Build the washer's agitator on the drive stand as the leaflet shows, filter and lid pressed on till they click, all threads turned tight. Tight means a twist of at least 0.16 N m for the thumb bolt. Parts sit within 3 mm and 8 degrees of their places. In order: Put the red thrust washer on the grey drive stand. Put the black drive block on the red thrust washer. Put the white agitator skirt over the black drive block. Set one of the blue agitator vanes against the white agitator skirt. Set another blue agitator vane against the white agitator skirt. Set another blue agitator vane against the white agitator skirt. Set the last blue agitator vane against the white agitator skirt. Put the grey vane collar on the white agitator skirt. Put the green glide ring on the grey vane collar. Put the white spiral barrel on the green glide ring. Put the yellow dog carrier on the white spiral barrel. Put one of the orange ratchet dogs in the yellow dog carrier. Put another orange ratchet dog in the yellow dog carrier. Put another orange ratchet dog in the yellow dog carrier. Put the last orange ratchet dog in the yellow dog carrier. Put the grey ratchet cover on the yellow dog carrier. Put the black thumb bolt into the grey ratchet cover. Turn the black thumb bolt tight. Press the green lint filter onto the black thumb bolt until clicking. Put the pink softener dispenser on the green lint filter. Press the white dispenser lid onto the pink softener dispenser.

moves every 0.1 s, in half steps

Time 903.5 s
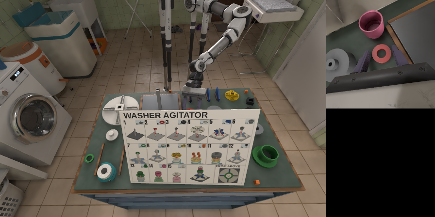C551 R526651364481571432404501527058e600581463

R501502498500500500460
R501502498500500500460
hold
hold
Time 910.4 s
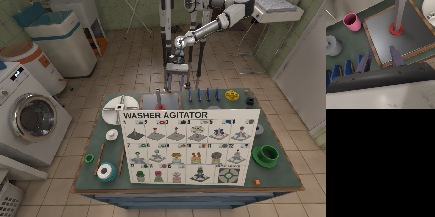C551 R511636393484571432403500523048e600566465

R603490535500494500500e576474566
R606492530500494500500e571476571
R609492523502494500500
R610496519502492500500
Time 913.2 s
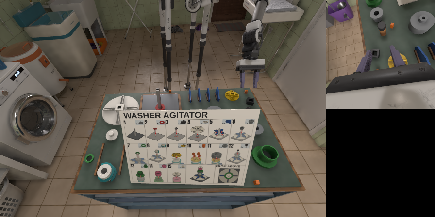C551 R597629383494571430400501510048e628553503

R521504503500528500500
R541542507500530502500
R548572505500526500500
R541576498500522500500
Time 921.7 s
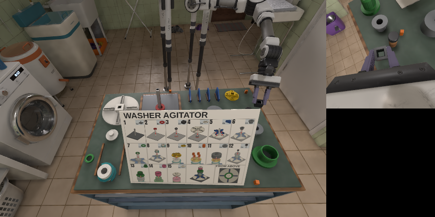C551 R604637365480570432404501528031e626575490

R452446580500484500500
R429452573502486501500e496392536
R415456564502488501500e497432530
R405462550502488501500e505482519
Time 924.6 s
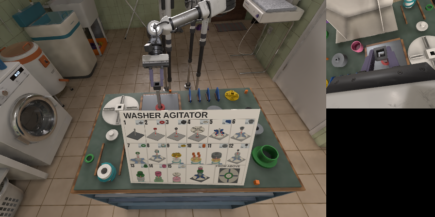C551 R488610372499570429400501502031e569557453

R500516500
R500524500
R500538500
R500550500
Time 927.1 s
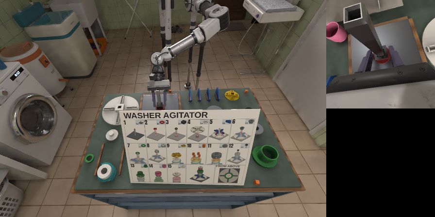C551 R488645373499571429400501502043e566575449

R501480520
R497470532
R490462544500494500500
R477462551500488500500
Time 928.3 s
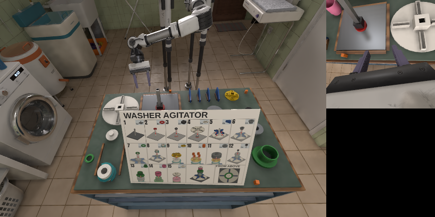C551 R466638404513571431402501483059e545572448

R480514521500498500500
hold
hold
hold
hold
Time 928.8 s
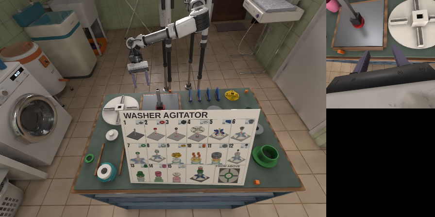C551 R463640407513571431402501482059e542573448

B504500498
B514501491
B530501480
B545502470
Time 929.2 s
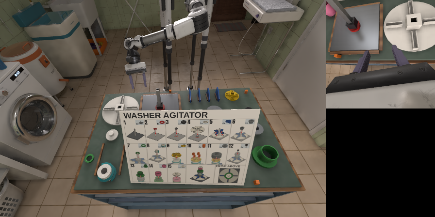C551 R458640402511571430401501485059e540573443

B556502464
B560502461
B560501461
B554501465
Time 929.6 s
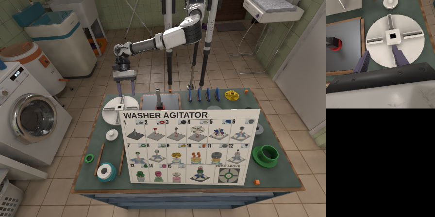C551 R444640390504571430400501495059e528573421

B544501471
B529501480
B513501490
hold
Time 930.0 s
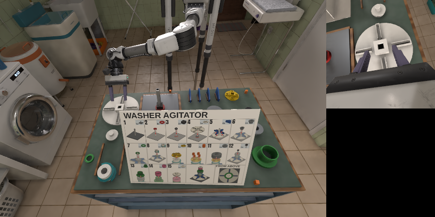C551 R434641382500571430400501501059e520573408

hold
hold
hold
hold
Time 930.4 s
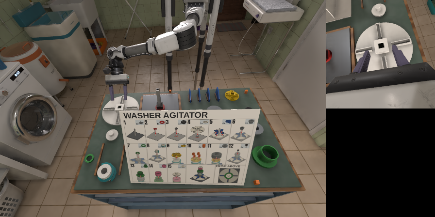C551 R435640383500571430400501501059e520573409

hold
R499504494
R499512486
R498522476
R499528469
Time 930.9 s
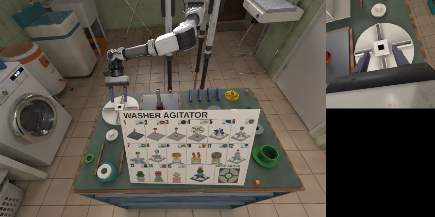C551 R434642380500571430400501501059e520575409

R499528469
R500526475
R500518484
R500508492
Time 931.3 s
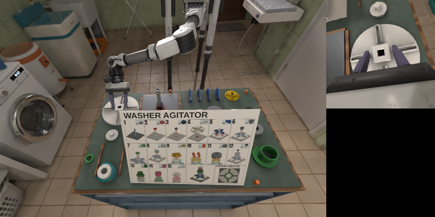C551 R434648375500571430400501501059e520578409

R499502496
hold
R500500500500500500460
R500500500500500500460
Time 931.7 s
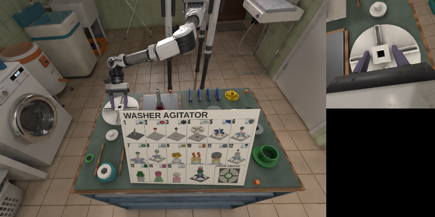C551 R434648375500571430400501501059e520578409

R500500500500500500460
R500500500500500500460
R500500500500500500490
R500500500500500500490
R500500500500500500490
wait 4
R500492500
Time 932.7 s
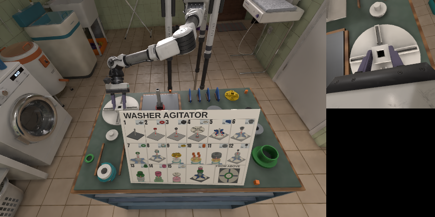C551 R434648375500571430400501501043e520578409

R500482500
R502466500
R504454501
R511440503
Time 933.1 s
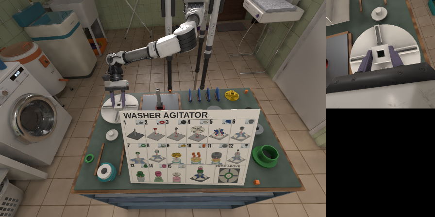C551 R434644375500571430400501501043e521575408

R518432506
R529424507
R539422509
R547422507
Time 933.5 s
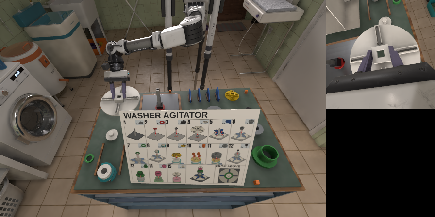C551 R439630376500571430400501501043e528567408

R548424505
R554426501
R559430498e563454505
R566438494e568456508
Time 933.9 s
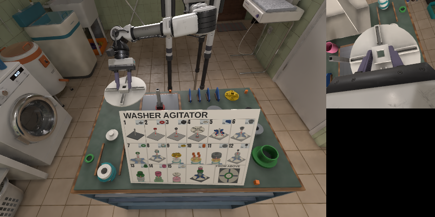C551 R451613377500571430400501501043e540557408

R570446493e575462511
R576456490500500500500e579470514
R582468488
R585482487
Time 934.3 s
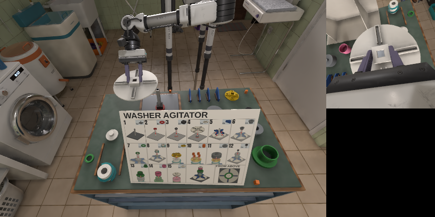C551 R466604375499571430400501501043e556551411

R587496487
R583510488500502500500
R576520490
R558522494
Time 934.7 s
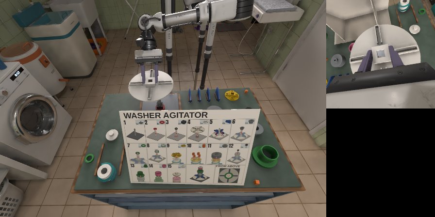C551 R481604373499571430400500502043e574551415

R536516497
R516508500
R506502501
hold
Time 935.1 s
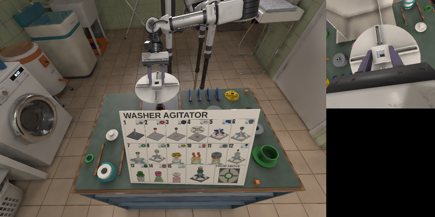C551 R488607372499571430400500502043e578553416

hold
R500502500
R500506500
R500516500
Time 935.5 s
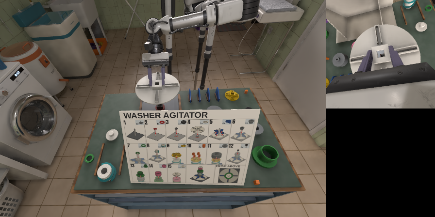C551 R488608372499571430400500502043e578553416

R500524500498500499500
R500534500
R500546500
R500558500
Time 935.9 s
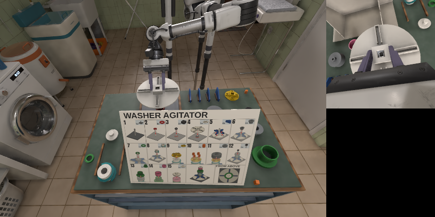C551 R488616372499571429400501502043e577556415

R500566500
R502572500
R500572500e493534489
R500570500e491534490
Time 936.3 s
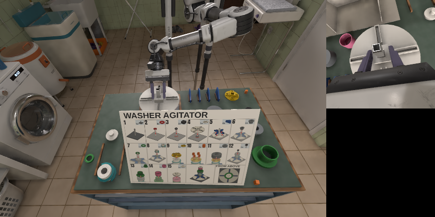C551 R488631372499571429400501502043e576564412

R500568500e489534490
R502558500
R502544500
R502526500
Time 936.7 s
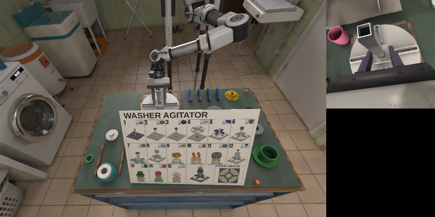C551 R488642372499571429400501503043e574570411

R502514500
hold
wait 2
R502500500502500500512
hold
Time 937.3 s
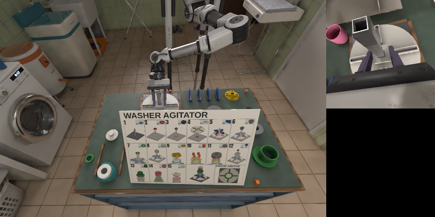C551 R488643372499571429400501503043e574571411

hold
hold
hold
R500500500
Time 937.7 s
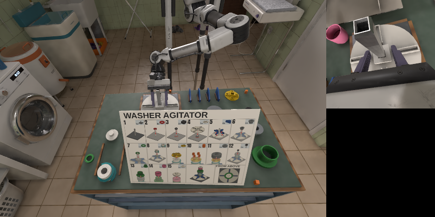C551 R488643372499571430400501502055e575571411

R499496504
R498490511
R501480522
R507472535502500500500
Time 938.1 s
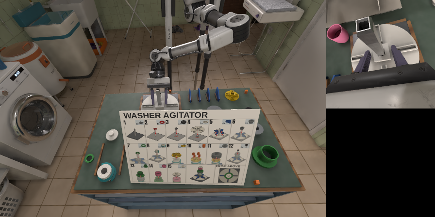C551 R488641374499571430400501503055e575570411

R519474545515498501500
R540484548531498499500
R567494539547498499468
R588498530562500499500
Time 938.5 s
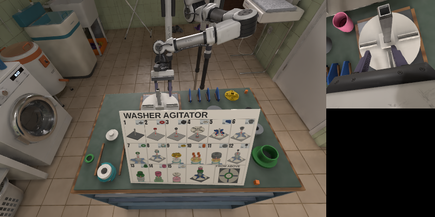C551 R494637383500580440400501502055e584567415

R599498517568500500500
R603494508570500499500
R602494506570498499500
R597498509568498500500
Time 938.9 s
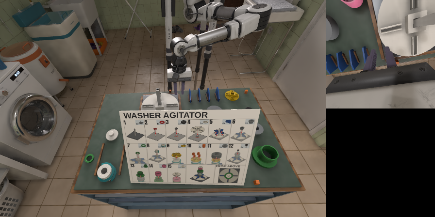C551 R516636386501599488400501502023e599567425

R581504513558500500500
R559506512543500500500
R535506510527500500500
R515504504
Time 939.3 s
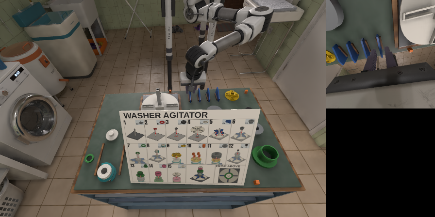C551 R529637388500598520400500502023e603570428

hold
hold
R500508502
R499516506
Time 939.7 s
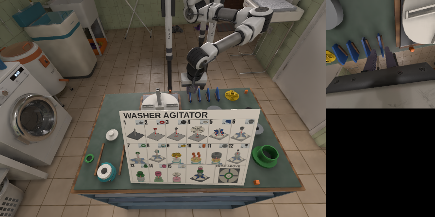C551 R529638389501598521400500502023e603571428

R500530510
R500540510
R500542510
R500534508
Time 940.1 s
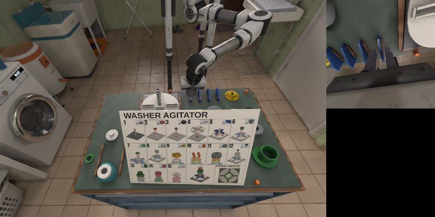C551 R529646391501598521400500502023e604574428

R499522506
R499514502
R500506500
hold
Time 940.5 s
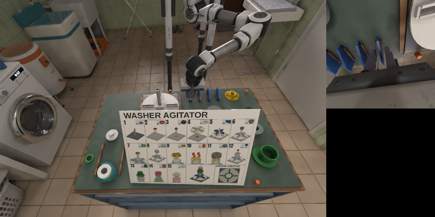C551 R529648392501598521400500502023e604576428

R500500500500500500477
hold
R500500500
hold
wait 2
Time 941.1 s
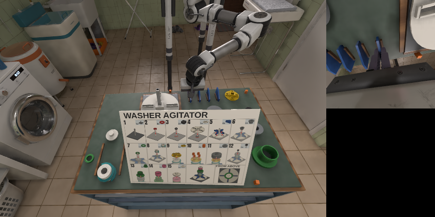C551 R529648392500598521400500502005e604576428

hold
hold
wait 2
R500492500
R500482500
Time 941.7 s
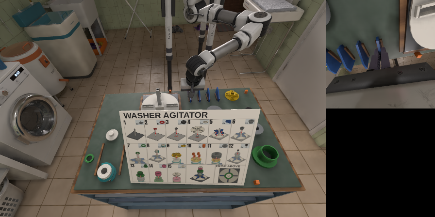C551 R529648392500598521400500502005e604575428

R498466499500502500500
R491456498500506500500
R474450496502520500500
R455452492501534498500
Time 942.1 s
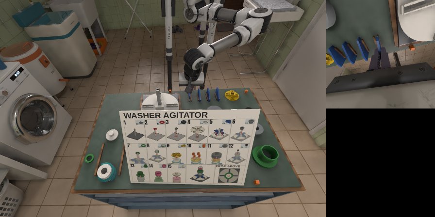C551 R526638391503598521401500511005e602571427

R430456490500548500500
R411462491500558500500
R400468496500562500500
R394474497500564500500
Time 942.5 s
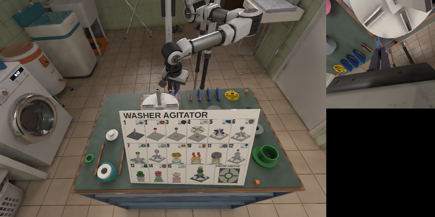C551 R508631389511598519413501549005e586567417

R394480497500562500500
R396486497500562500500
R401494491500562500500
R408500485500564500500
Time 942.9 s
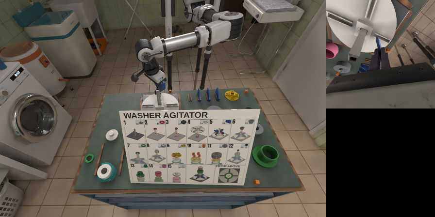C551 R487628388518597513443500582005e565566409

R418506477500564502500
R432512467500562502500
R452520454498560500500
R469526448498556500500
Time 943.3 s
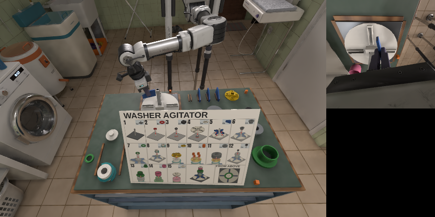C551 R475631380522597504483500599005e549568406

R484524452500544500500
R494518466500530500500
R500508482
R501502494499506502500
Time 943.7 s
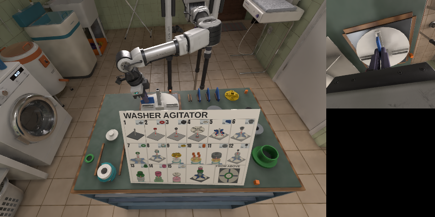C551 R473634374522597500501499600005e545570406

hold
R500500500500500500500
hold
hold
